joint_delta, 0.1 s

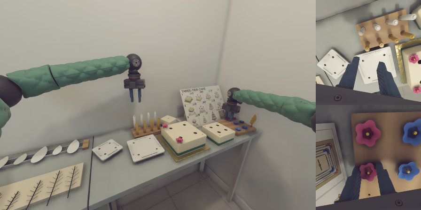R joints 100 38 -107 51 -77 85 -115, 1023 -483 39, 0 0 -100, -80 -60 0, 28. L joints 112 40 -94 94 107 -99 54, 804 186 252, 0 0 -100, -1 -100 0, 34. Torso joints 467. Base. Head 4 20. Camera 157 6 466, 93 7 -35, 8 -100 0

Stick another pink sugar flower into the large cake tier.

R514498504498500517501497 L500500500501500500500500 B500500500
